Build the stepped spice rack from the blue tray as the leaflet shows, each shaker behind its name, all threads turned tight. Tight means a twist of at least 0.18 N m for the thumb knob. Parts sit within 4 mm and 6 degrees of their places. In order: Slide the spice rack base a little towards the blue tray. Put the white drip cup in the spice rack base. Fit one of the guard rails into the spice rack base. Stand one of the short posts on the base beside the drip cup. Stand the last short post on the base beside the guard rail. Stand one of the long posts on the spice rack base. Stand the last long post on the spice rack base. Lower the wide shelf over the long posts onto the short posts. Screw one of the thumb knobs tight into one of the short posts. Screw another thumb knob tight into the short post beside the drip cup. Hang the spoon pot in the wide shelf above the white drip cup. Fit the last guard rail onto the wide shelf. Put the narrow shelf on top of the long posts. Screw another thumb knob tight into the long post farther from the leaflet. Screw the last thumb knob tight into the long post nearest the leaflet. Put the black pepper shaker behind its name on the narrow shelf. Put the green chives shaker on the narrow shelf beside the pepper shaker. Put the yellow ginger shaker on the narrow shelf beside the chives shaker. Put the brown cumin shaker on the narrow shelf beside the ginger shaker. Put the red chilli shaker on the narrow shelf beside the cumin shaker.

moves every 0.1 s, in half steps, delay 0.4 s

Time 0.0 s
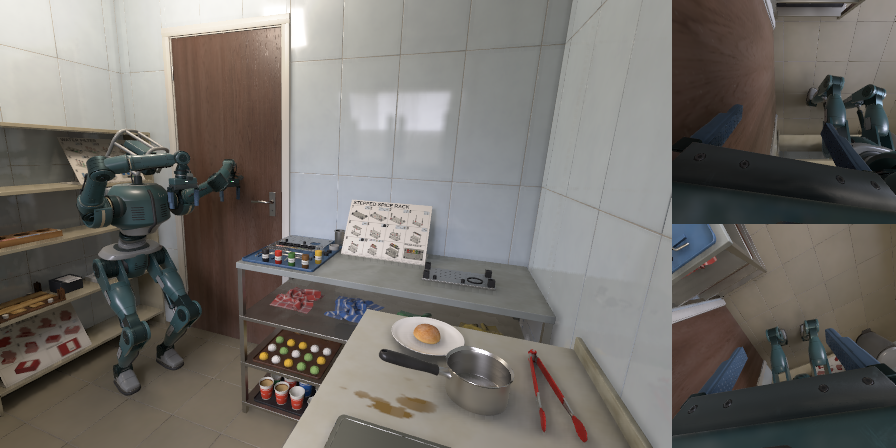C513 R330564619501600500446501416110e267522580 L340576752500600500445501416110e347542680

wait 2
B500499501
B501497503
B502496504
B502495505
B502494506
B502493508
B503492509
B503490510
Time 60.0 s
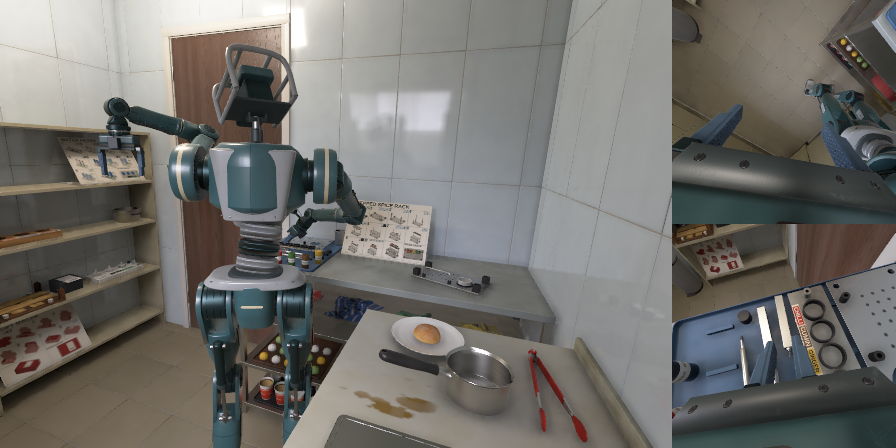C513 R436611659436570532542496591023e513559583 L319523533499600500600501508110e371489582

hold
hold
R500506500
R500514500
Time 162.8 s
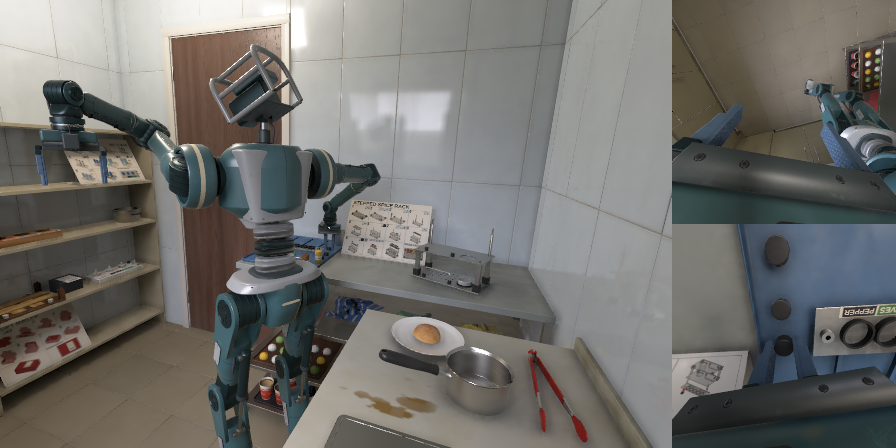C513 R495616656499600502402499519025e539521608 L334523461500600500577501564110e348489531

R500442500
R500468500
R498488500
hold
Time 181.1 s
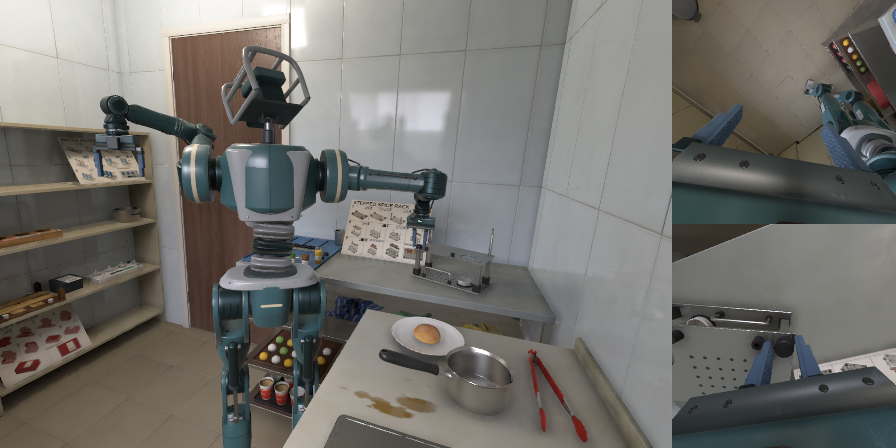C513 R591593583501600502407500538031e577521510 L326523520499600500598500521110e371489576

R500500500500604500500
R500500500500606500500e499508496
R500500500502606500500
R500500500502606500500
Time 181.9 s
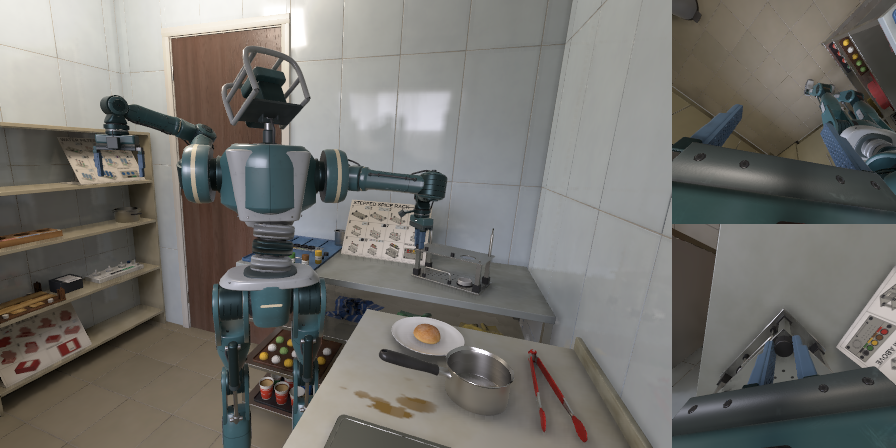C513 R591593583500600502492498600025e577522510 L326523520499600500598500521110e371489576

R500500500500606498500e499506496
R502500500500606500500
R502500500502606500500e498512498
R500500500502604498500
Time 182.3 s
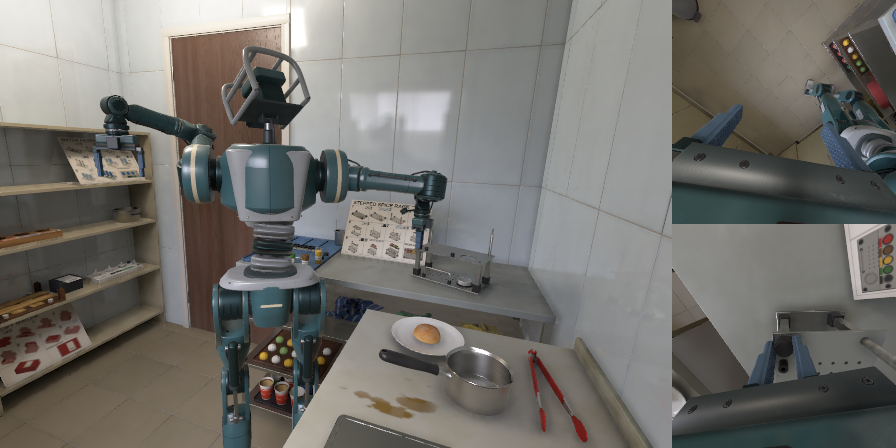C513 R591593583501600501572499569025e577523510 L326523520499600500598500521110e371489576

R500500500500604498500
R502500500500606498500e499506496
R502500500500606498500
R500500500500606498500
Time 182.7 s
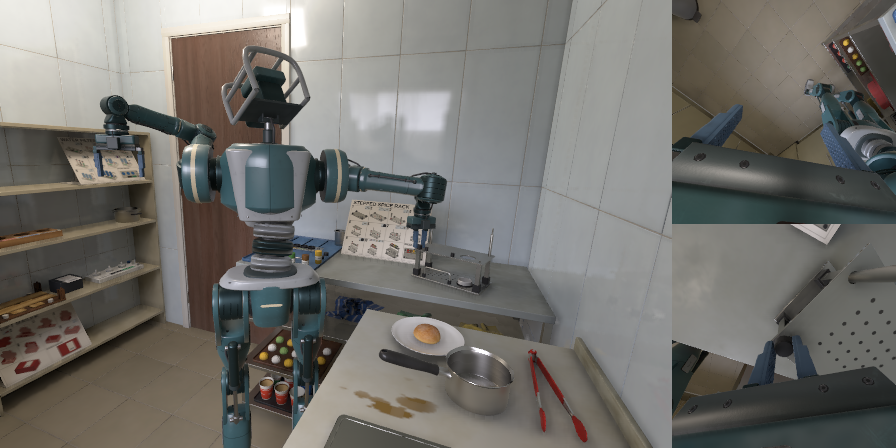C513 R591593583500600502600500508025e577525509 L326523520499600500598500521110e371489576

R500500498500606498500e499504496
R500500498500606498500
R500500498500606500500e498510498
R500500500500606500500
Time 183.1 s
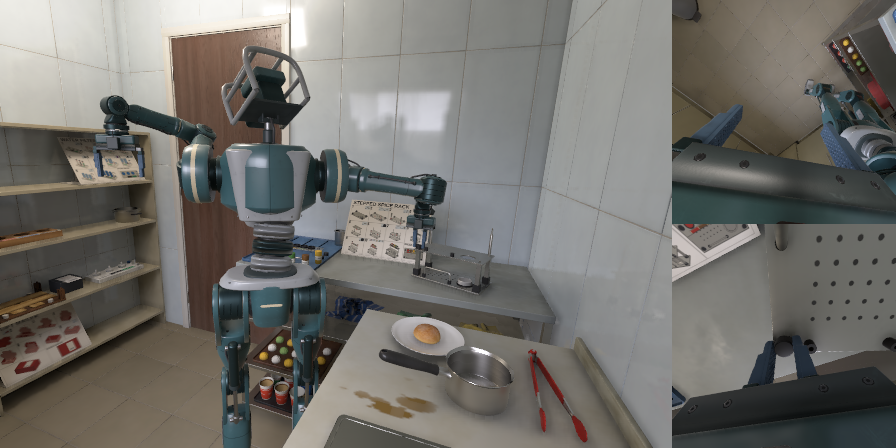C513 R591593583500600502576501435025e577525509 L326523520500600500598500521110e371489576

R500500500500606500500e498510498
R500500500500606500500
R500500500500606500500e500506502
R500500500500606500500
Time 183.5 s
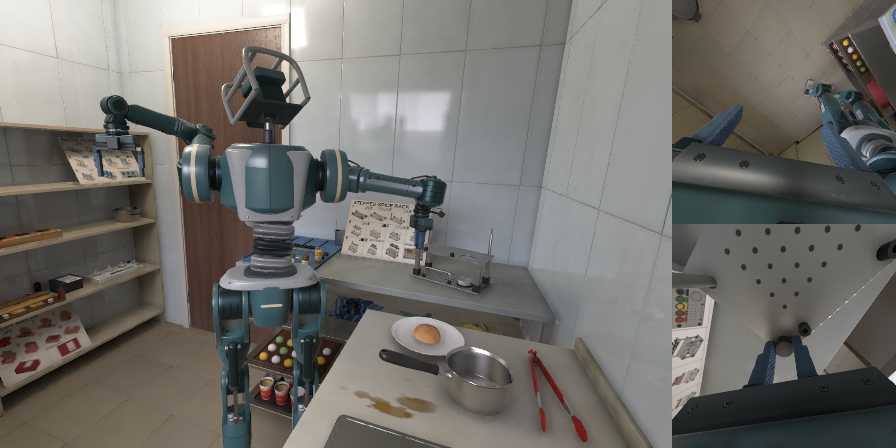C513 R591593583500600502508502400025e577527509 L326523520499600500598501521110e371489576

R500500500500606500500e498512500
R500500500500602500500
R500500500500584500500
R500500500500562500500
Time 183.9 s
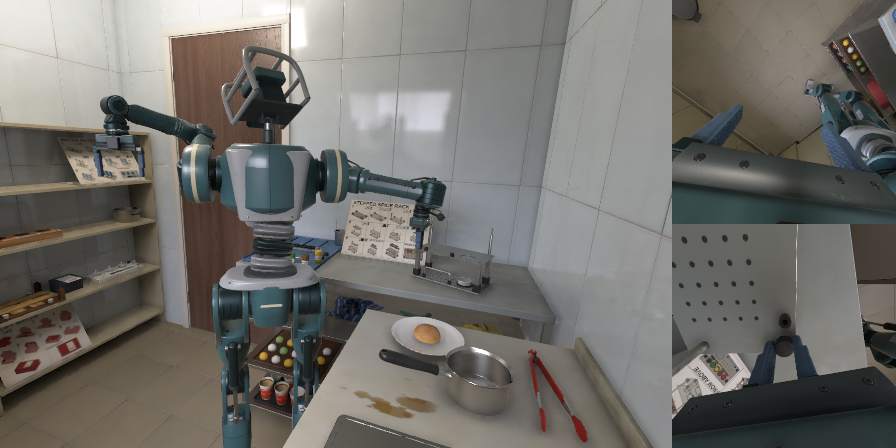C513 R591593583501600502428502431025e576528509 L326523520499600500598500521110e371489576

R500500500500538500500e498508498
R500500500500518500500
R500500500500506500500
hold
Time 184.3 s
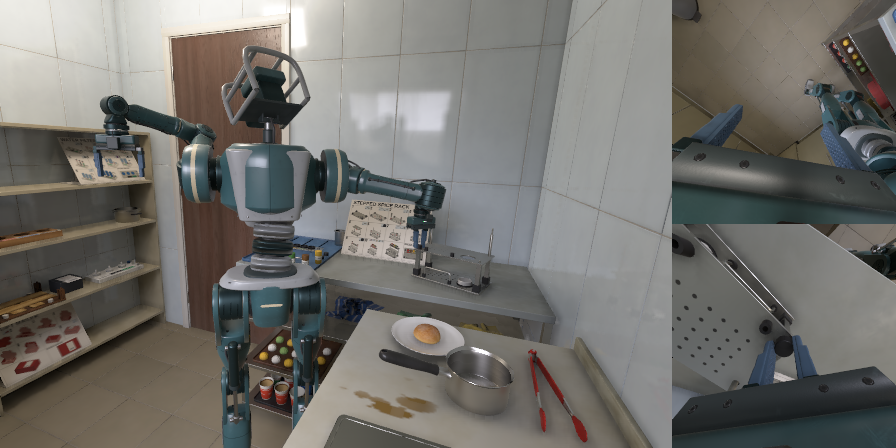C513 R591593583501600502403501477025e576530509 L326523520499600500598500521110e371489576

hold
R500500500500454500510
R500500500498410500506e502490500
R500500500498392500500
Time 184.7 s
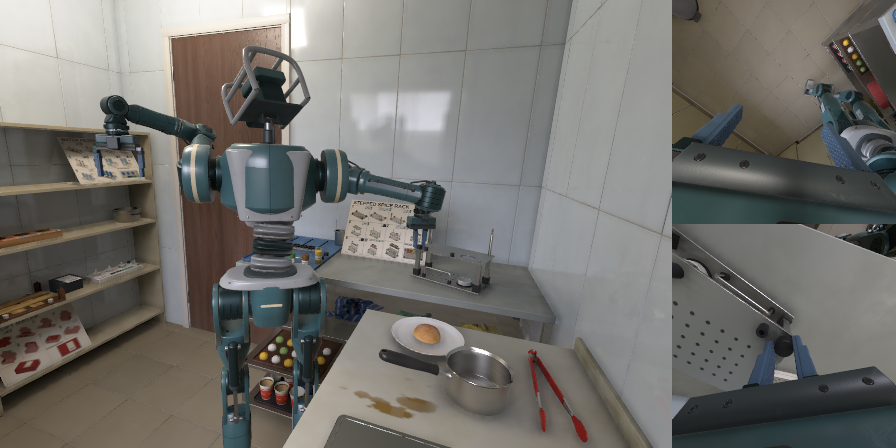C513 R591593583501600502401501485025e576531509 L326523520499600500598500521110e371489576

R500500500500390500500e502492502
R500500500500390500500
R500500500500390500500e500494498
R500500500498390500500
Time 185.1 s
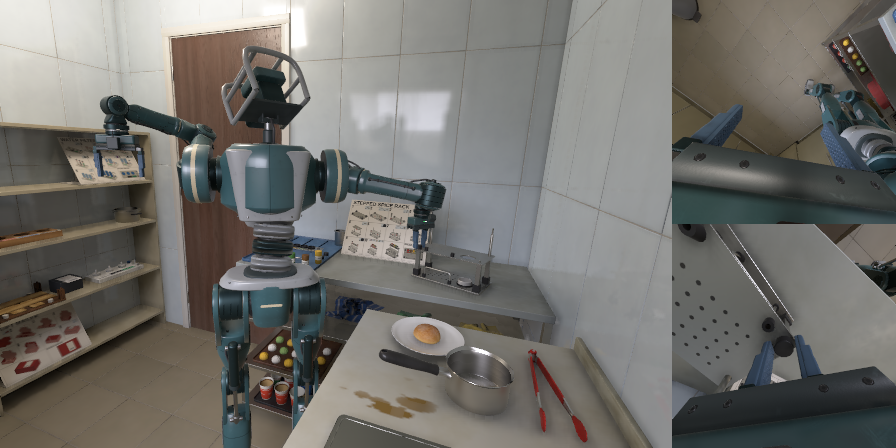C513 R591593583501600501422501437031e576529509 L326523520499600500598500521110e371489576

R500500500498390500500e501496504
R500500500498390500500
R500500500500390500500e500494498
R500500500500390500500
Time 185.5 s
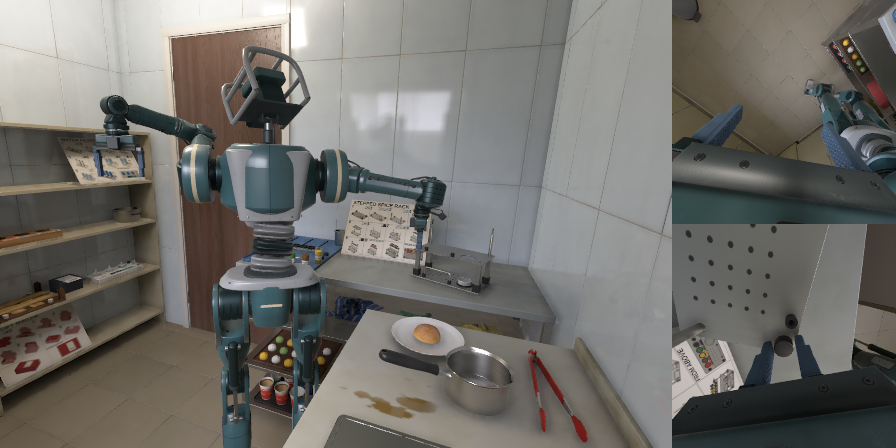C513 R591593583501600501503501400031e577527509 L326523520499600500598501521110e371489576

R500500500498390500500e500494498
R500500500498390500500
R500500500498390502500e501496504
R500500500498390500500
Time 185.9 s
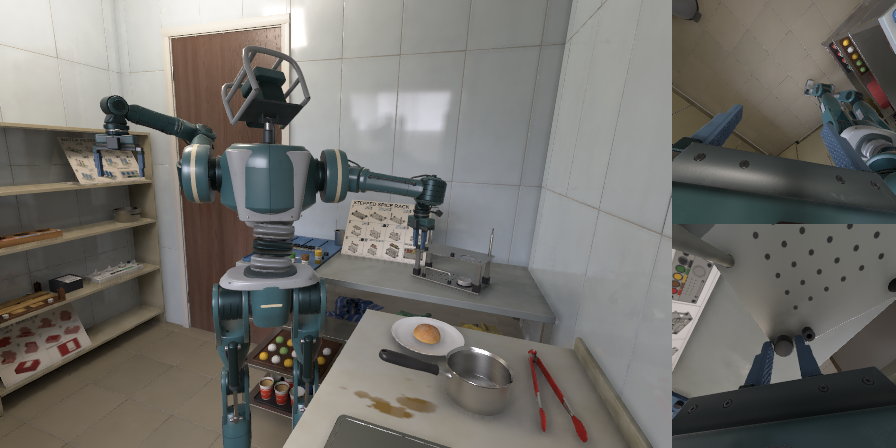C513 R591593583501600502568501427031e577526509 L326523520499600500598500521110e371489576

R500500500500390500500e500498500
R500500500500390500500
R500500498498390500500e500494498
R500500500498390500500
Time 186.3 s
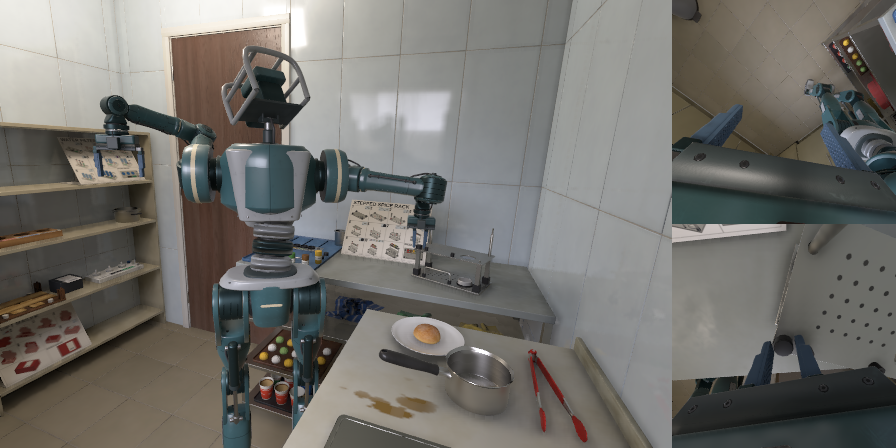C513 R591593583501600501600499499031e577524509 L326523520499600500598501521110e371489576

R500500500500390500500e500498500
R500500500500390500500
R500500500498390500500e500500500
R500500500498390500500
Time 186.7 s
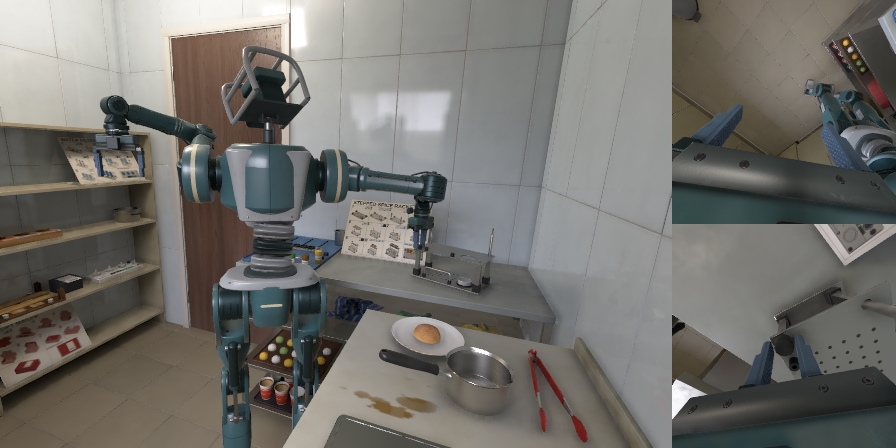C513 R591593583501600501569499573031e577523510 L326523520499600500598500521110e371489576

R500500500500390500500
R500500500500390500500e500498500
R500500500498390500500
R500500500498390500500
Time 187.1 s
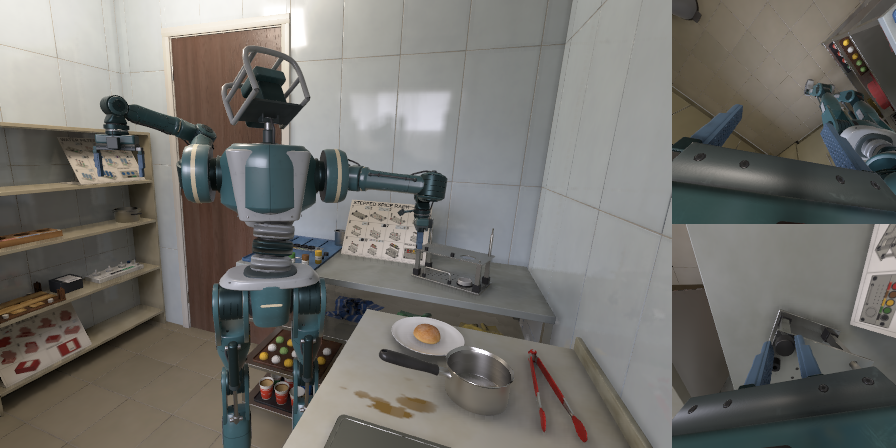C513 R591593583501600501494499600031e577522510 L326523520499600500598500521110e371489576

R500500500500396502500e500496500
R500500500500434502500
R500500500500476500500
R500500500
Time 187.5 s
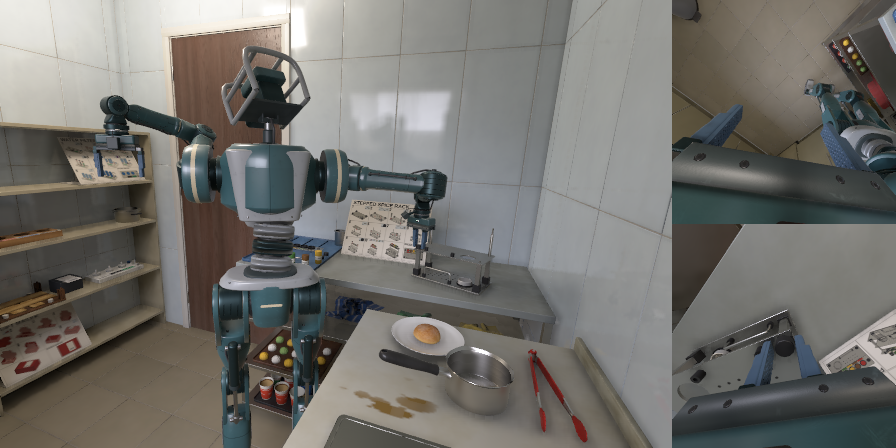C513 R591593583501600501423500563031e577521510 L326523520499600500598500521110e371489576

hold
R500500500500508500488
R500500500500544500500
R500500500500584500500e500504500
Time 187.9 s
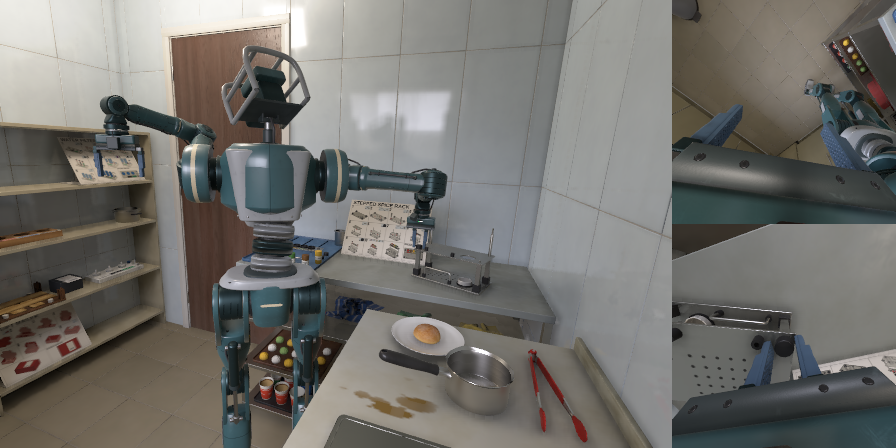C513 R591593583500600501407500538031e577521510 L326523520499600500598500521110e371489576

R500500500500602500500
R500500500500606500500e499508496
R500500500500606498500
R500500500500606498490
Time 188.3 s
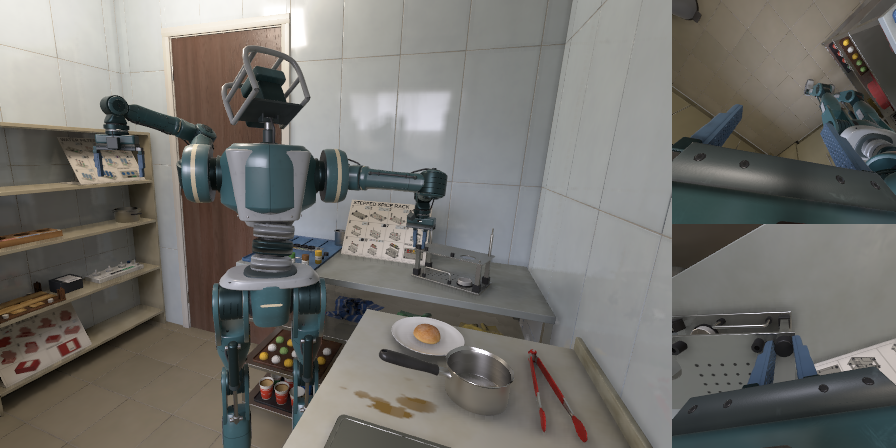C513 R591593583500600501424499565025e577521510 L326523520499600500598500521110e371489576

R500500500502606500500e499506496
R500500500502606500500
R500500500500606500500e499508496
R500500500500606500500
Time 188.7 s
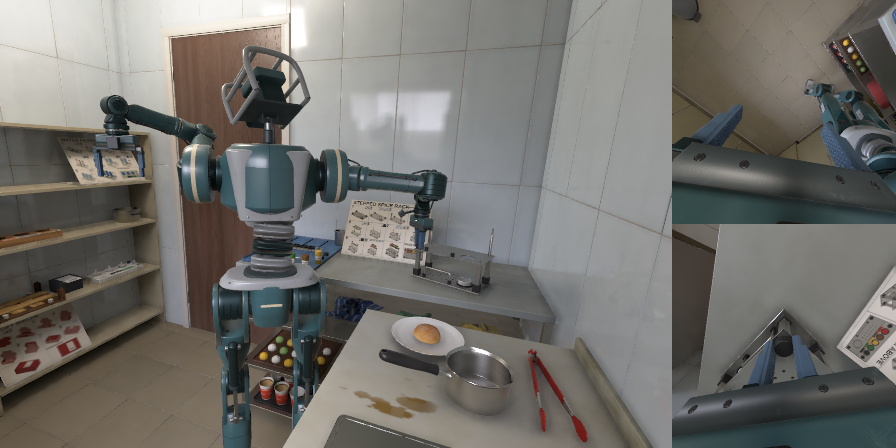C513 R591593583501600501492499600025e577522510 L326523520499600500598501521110e371489576

R502500500500606500500
R500500500500604500500e499506496
R500500500500604498500
R500500500500606498500e499506496
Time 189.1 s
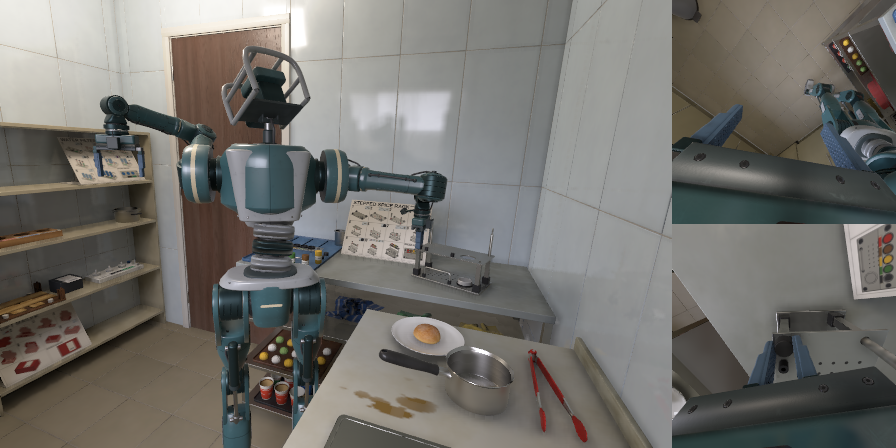C513 R591593583500600501565499576025e577523510 L326523520499600500598501521110e371489576

R500500500500606500500
R502500500500606500500e499506496
R500500498500606498500
R500500498500606498500e498510498
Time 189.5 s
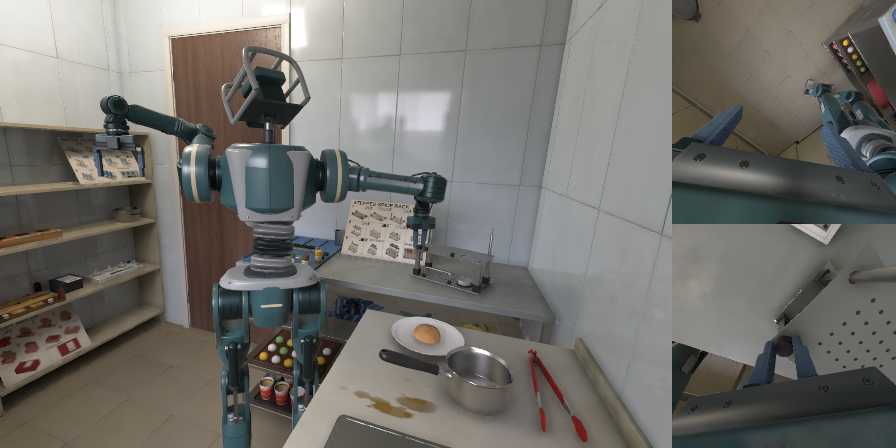C513 R591593583500600501600500508025e577524510 L326523520499600500598501521110e371489576

R500500500500606498500
R502500500500606500500
R500500498500606500500e500506502
R500500498500606498500
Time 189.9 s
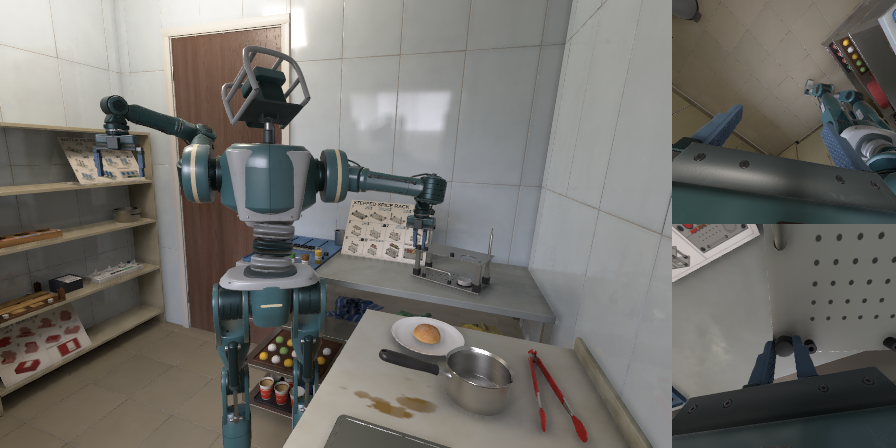C513 R591593583500600502576501435025e577526509 L326523520499600500598500521110e371489576

R500500500500604498500e498510498
R500500500500604500500
R500500500500606500500e498510498
R500500500500606500500
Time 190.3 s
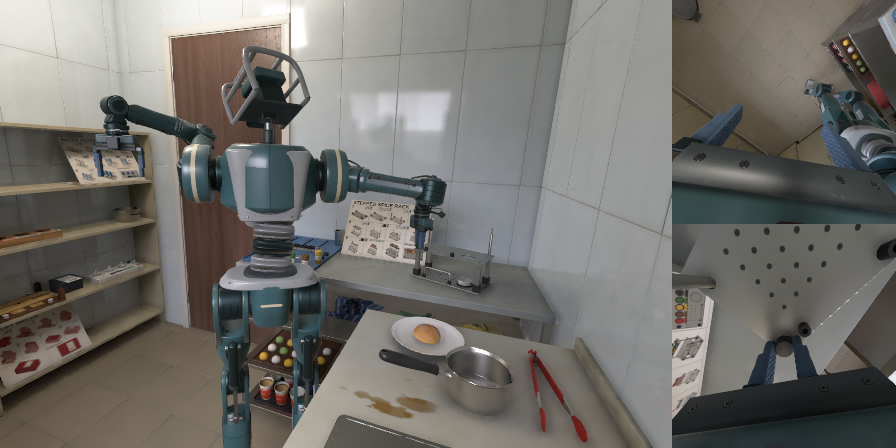C513 R591593583500600502507502400025e577527509 L326523520499600500598501521110e371489576

R500500500500606500500
R500500500500602500500e498510500
R500500500500584500500
R500500500500562500500
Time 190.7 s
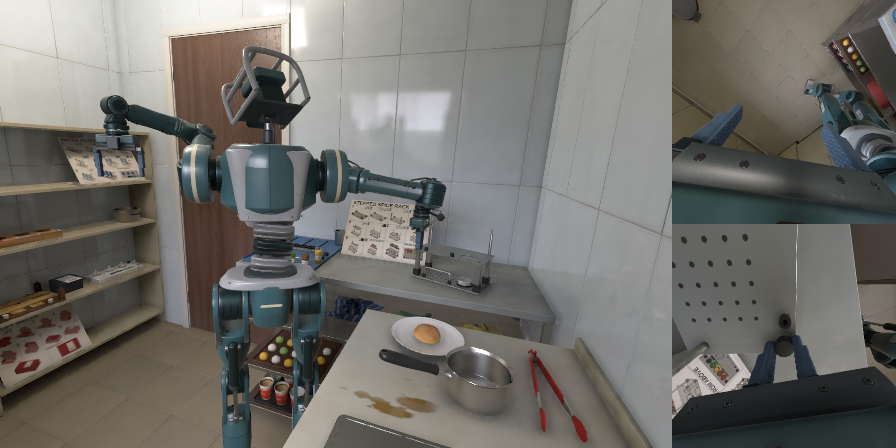C513 R591593583501600502435502424025e576529509 L326523520499600500598501521110e371489576

R500500500500538500500
R500500500500520500500
hold
hold
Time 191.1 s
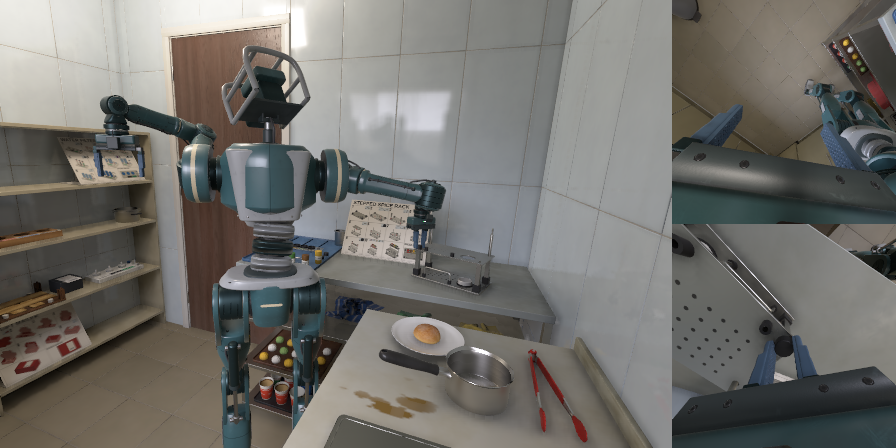C513 R591593583500600502403501477024e576530509 L326523520499600500598500521110e371489576

R500500500500454500510e500500500
R500500500500408500506
R498500500498392500500e502492500
R500500500498390500500
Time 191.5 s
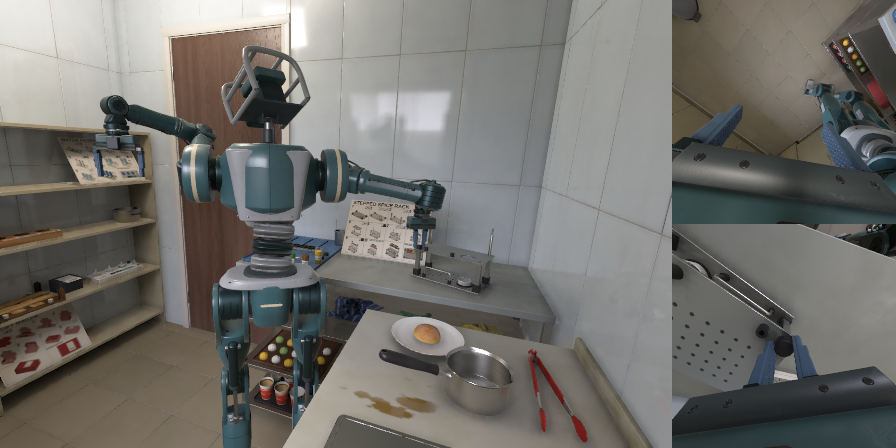C513 R591593583500600502401501486024e576530509 L326523520499600500598500521110e371489576

R500500500500390500500e500494498
R500500500500390500500
R500500500500390500500e501494504
R500500500498390500500
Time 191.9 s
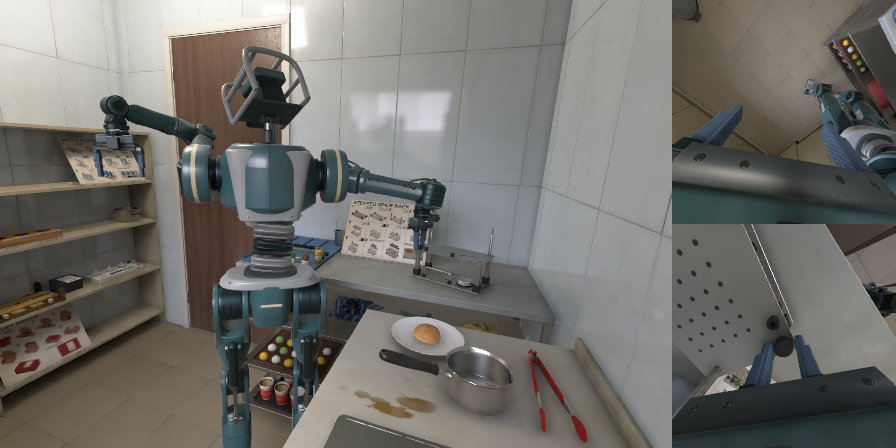C513 R591593583501600501445501417030e576528509 L326523520499600500598500521110e371489576

R500500500498390500500e502492502
R500500500498390500500
R500500500500390502500e500498500
R500500500500390502500
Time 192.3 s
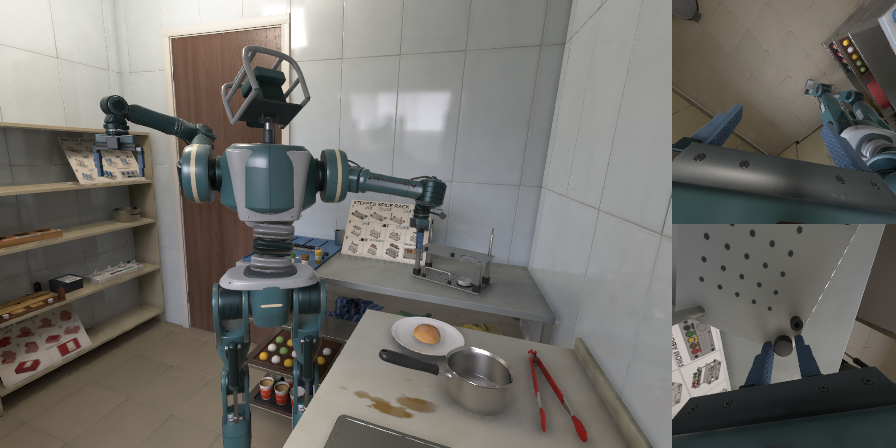C513 R591593583501600502513501401030e577527509 L326523520499600500598501521110e371489576

R500500500500390500500e500498500
R500500500498390500500
R500500500498390500500
R500500500500390500500e500494498
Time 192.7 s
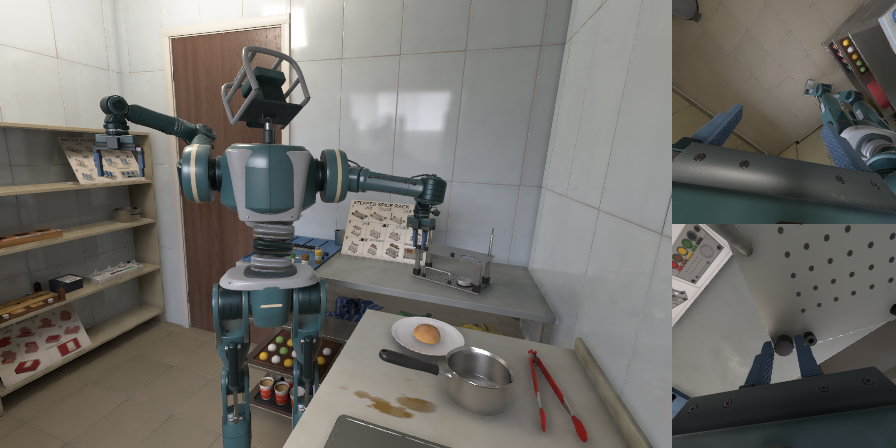C513 R591593583500600502587501450030e577525509 L326523520499600500598501521110e371489576

R500500500500388500500
R500500500500390500500e500498500
R500500500498390500500
R500500500498390500500e500500500
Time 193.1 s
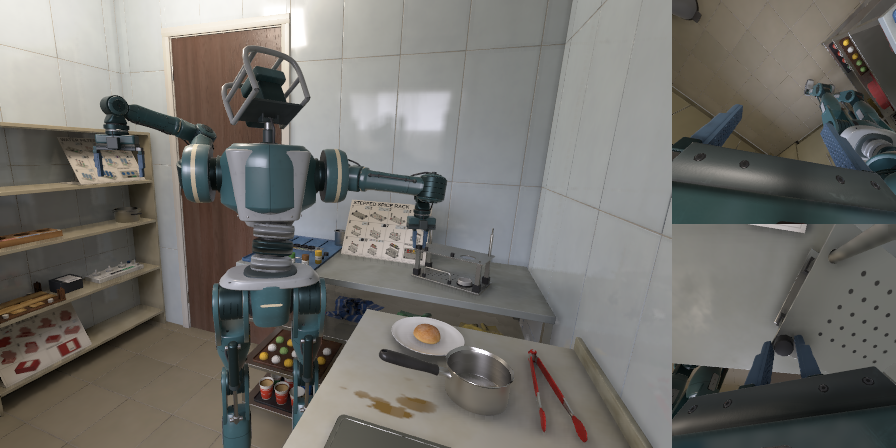C513 R591593583500600502598499520030e577524509 L326523520500600500598500521110e371489576

R500500500500390500500
R500500500500390500500
R500500500500390500500e500492498
R500500502500390500500
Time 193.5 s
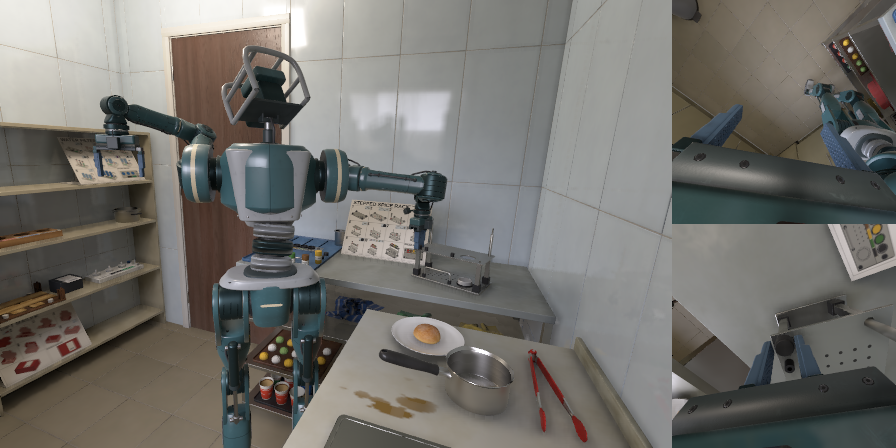C513 R591593583501600501552499585030e577523510 L326523520499600500598500521110e371489576

R500500500498390500500e500500500
R500500500498390500500
R500500500500390500500
R500500498500396500500e500496500
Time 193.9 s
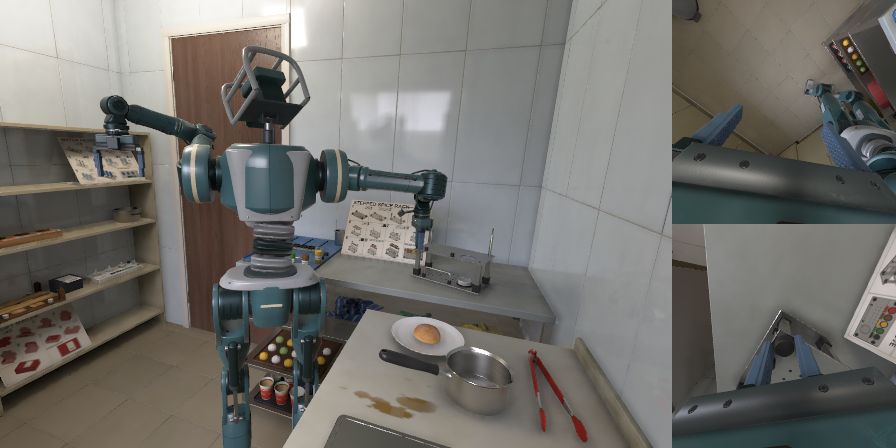C513 R591593583500600502473498596030e577521510 L326523520499600500598500521110e371489576

R500500498500434500500
hold
hold
R500500500500500500500
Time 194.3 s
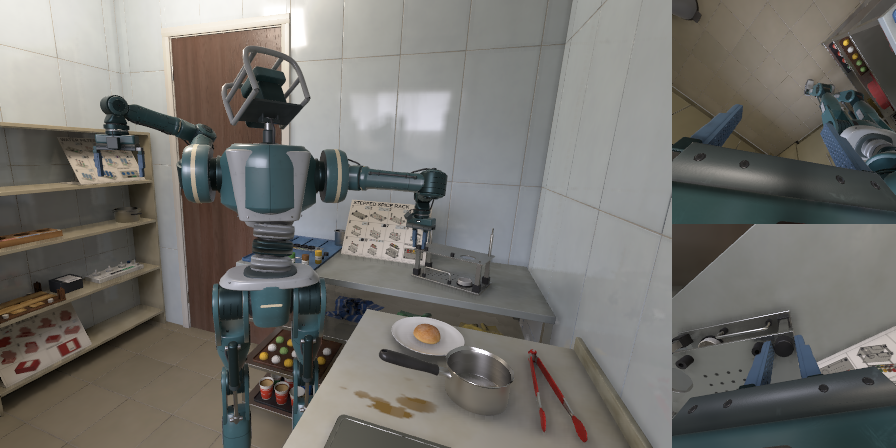C513 R591593583501600502412500548030e577521510 L326523520499600500598500521110e371489576

hold
R500500500500508500470
R500500500500544500500
R500500502500582500500e500504500
R502500502500602500500
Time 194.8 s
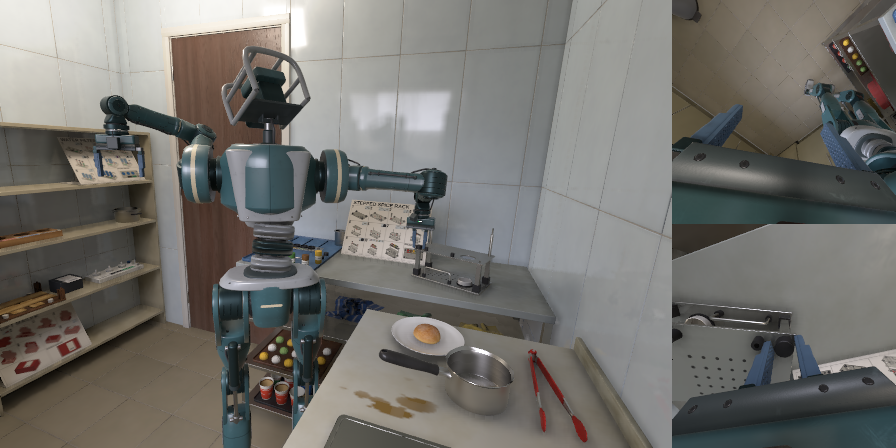C513 R591593583501600502408500538030e577521510 L326523520499600500598500521110e371489576

R502500500500606500500e499508496
R502500500502606498500
R500500500502606498500e499504496
R500500500500606500500
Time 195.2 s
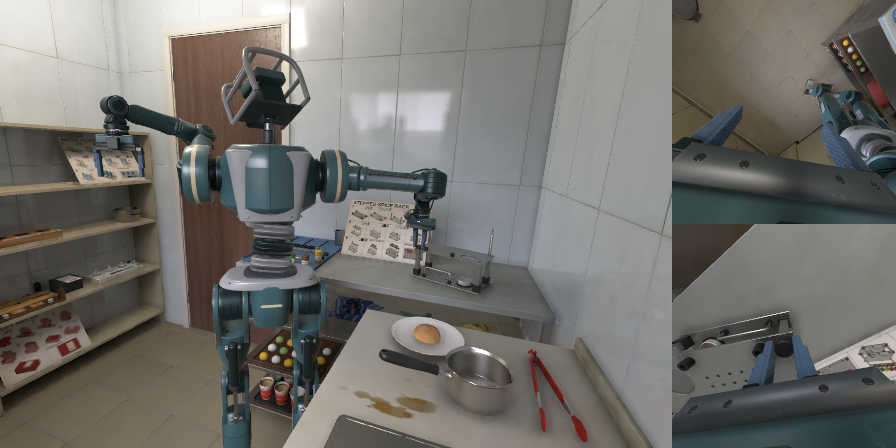C513 R591593583500600501438499578025e577521510 L326523520500600500598500521110e371489576

R500500500500606500500e500510502
R500500500500604500500
R500500500502604500500
R500500500500606500500e499506496
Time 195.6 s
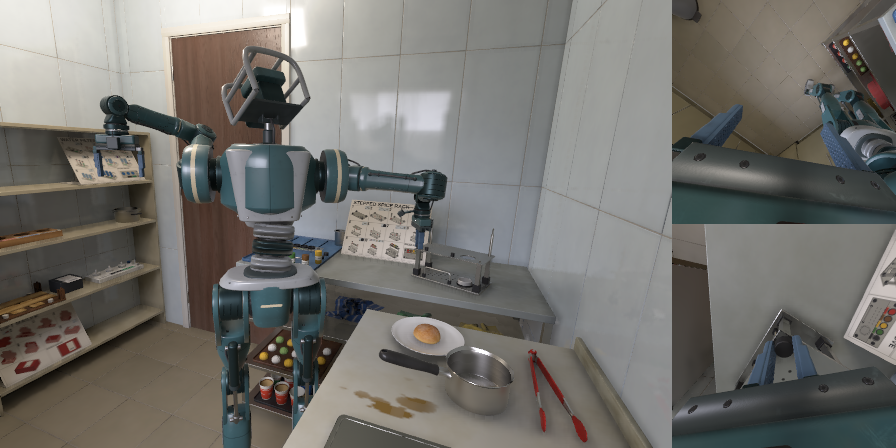C513 R591593583500600502512498599025e577522510 L326523520499600500598500521110e371489576

R500500500500606500500
R500500500500606500500
R500500498502606498500e499504496
R500500498502606498500
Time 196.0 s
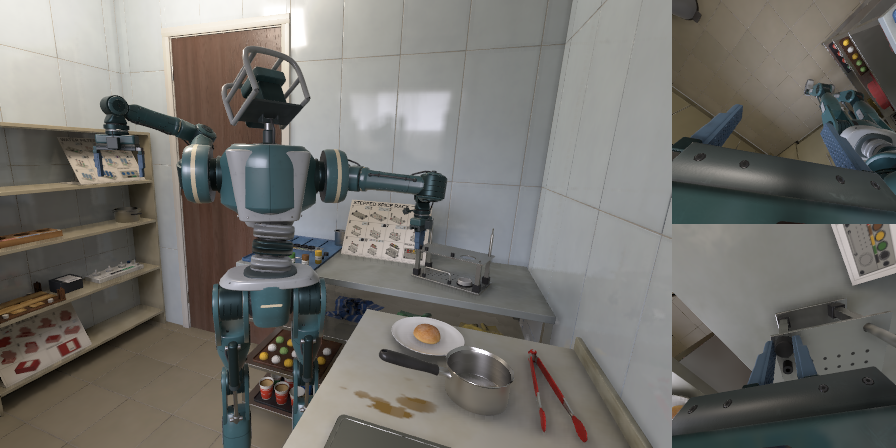C513 R591593583500600501578499562025e577523510 L326523520499600500598500521110e371489576

R500500498500606500500e498510498
R502500500500606500500
R500500500500606498500e499506496
R500500498500606498500
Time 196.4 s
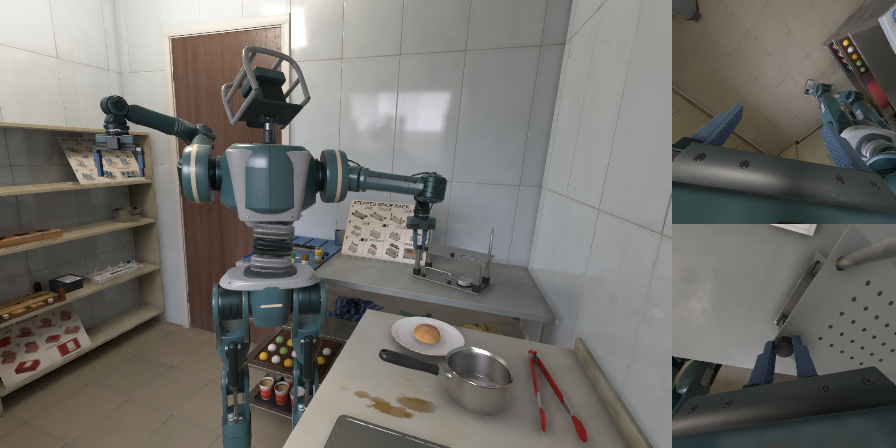C513 R591593583500600502599500489025e577524509 L326523520500600500598500521110e371489576

R500500498500606498500e498510498
R498500500500606500500
R498500500500606500500
R498500500500606500500e498510498
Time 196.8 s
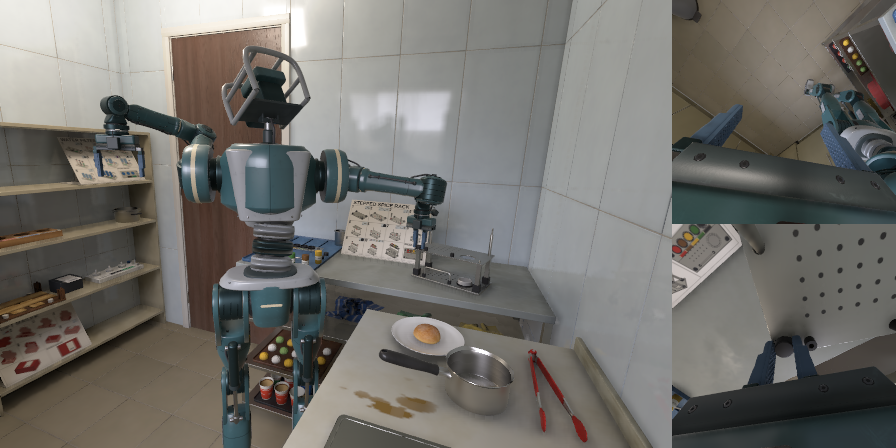C513 R591593583500600502562501422025e577526509 L326523520499600500598501521110e371489576

R498500500502608500500
R498500500502610500500
R500500500502610500500e498508498
R500500498500610500500
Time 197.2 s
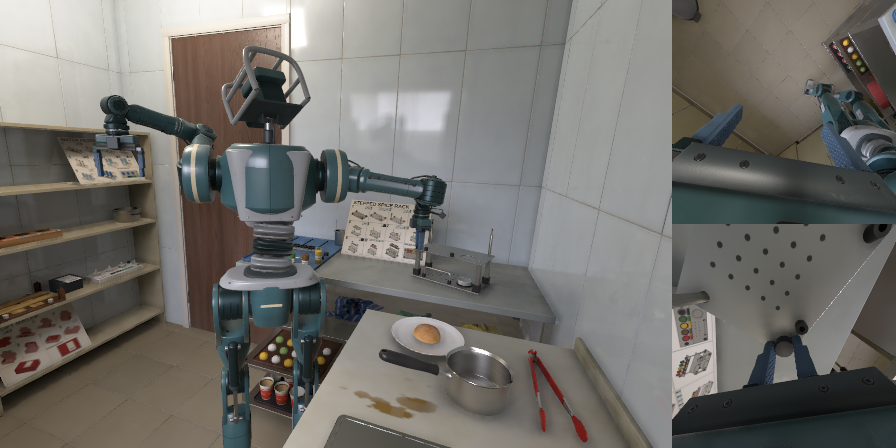C513 R591593583501600501491501400025e577527509 L326523520499600500598501521110e371489576

R500500498500606500500e498508498
R500500498500588500500
R500500498500566500500
R500500498500542500500e498508498
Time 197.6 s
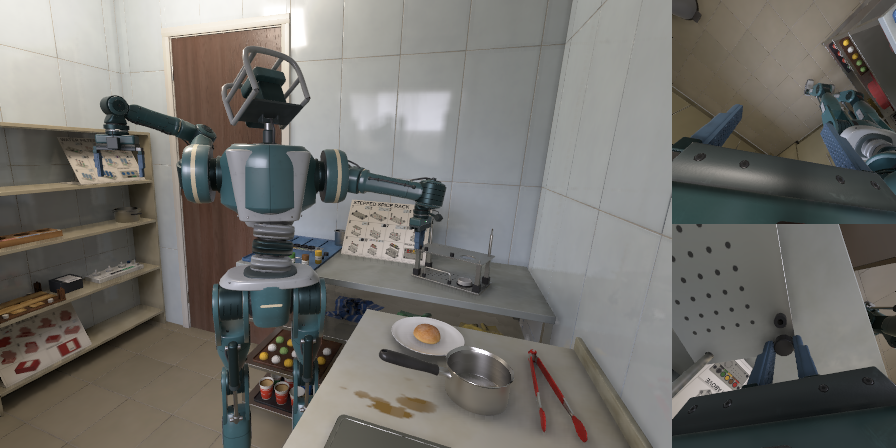C513 R591593583501600502423501437025e576529509 L326523520499600500598500521110e371489576

R500500500500522500500
R500500500500510500500
hold
hold
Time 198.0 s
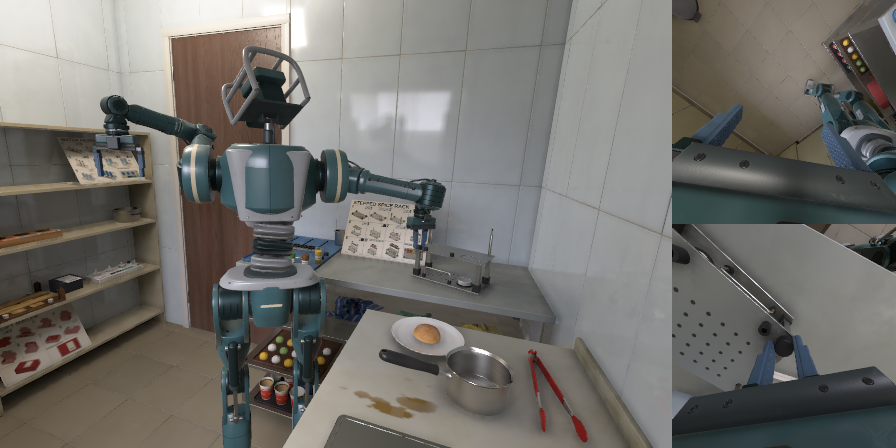C513 R591593583501600501402501480026e576530509 L326523520499600500598501521110e371489576

R500500500500502500510
R500500502500502500506
hold
hold
R500500500500478500500
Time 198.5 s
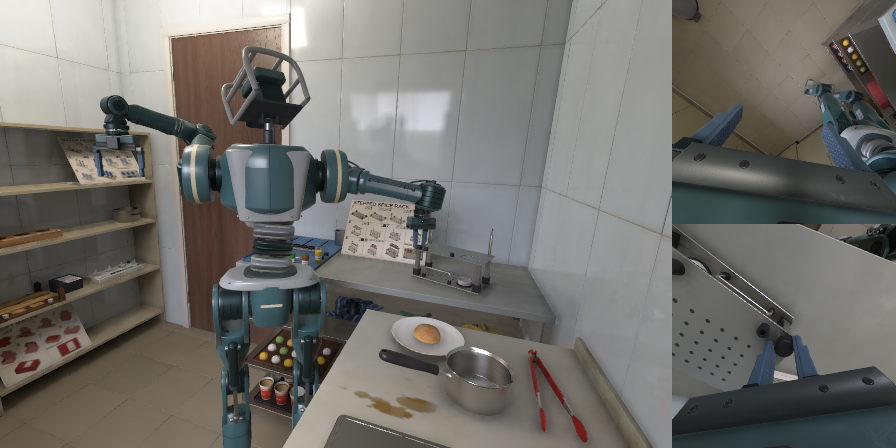C513 R591593583500600501401501483025e576530509 L326523520499600500598501521110e371489576

R500500500500436500500
R500500500500408500500e500494498
R500500500500398500500
R500500500500396500500e500494498
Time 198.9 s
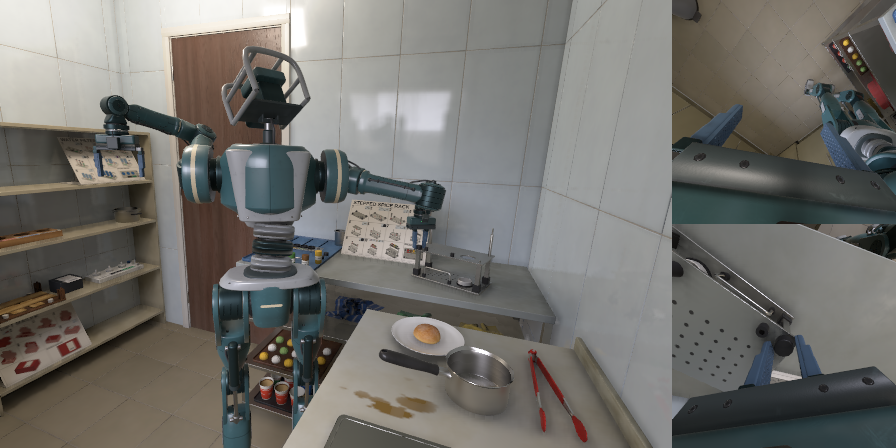C513 R591593583500600501402501483031e576530509 L326523520499600500598500521110e371489576

R500500500500396500500
R500500500498396500500e500496498
R500500500498396500500
R500500500500420502500
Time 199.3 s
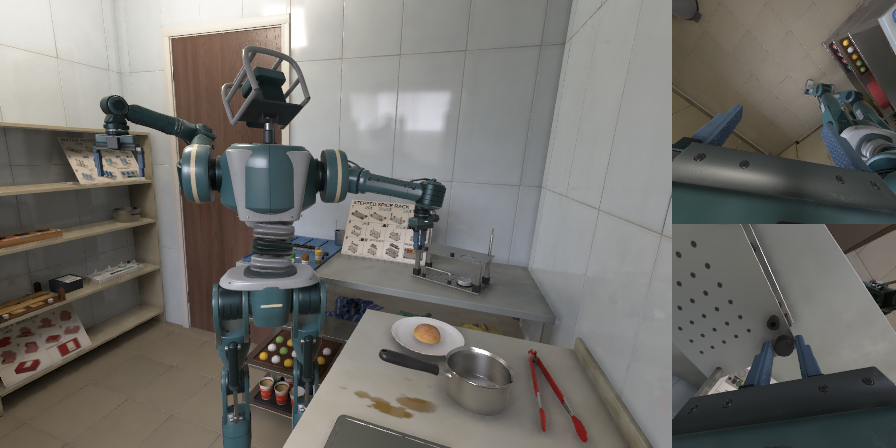C513 R591593583501600501434502425031e576528509 L326523520499600500598501521110e371489576

R500500500500462500500
R500500500500490500500
hold
hold
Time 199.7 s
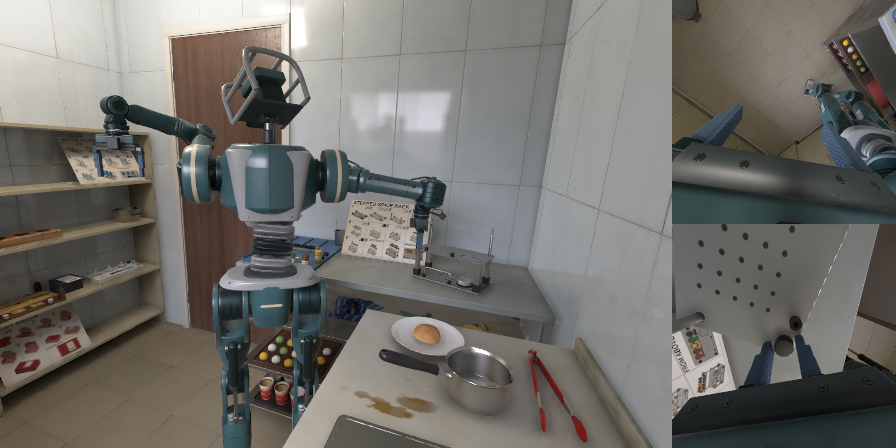C513 R591593583501600501503501400031e577527509 L326523520499600500598500521110e371489576

R500492500500500500503
R498482500
R491470505500498500500
R480466511500494500500
